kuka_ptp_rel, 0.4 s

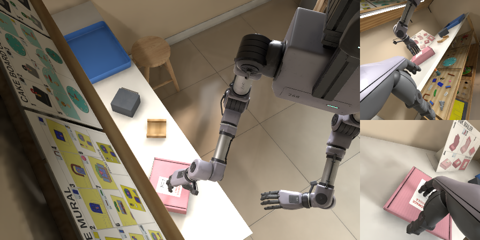R joints -14 2 82 -26 -64 97, 306 -349 101, 6 21 -98, 10 -97 -21, 84, tips 15 -2 124, 25 96 125, 5 97 125, -15 97 122, -38 92 108. L joints -20 -4 86 59 -70 -104, 212 53 93, 4 -37 -93, -18 91 -37, 96, tips 15 12 123, 26 -104 125, 5 -106 125, -16 -106 122, -40 -102 103. Torso joints 748. Base. Camera 777 -237 1566, -48 -14 -87, -32 95 2

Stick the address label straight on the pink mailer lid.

R: PTP_REL {A1 0.73, A2 -3.08, A3 -3.66, A4 -4.02, A5 2.31, A6 2.12}
R: GRIP(84.8)
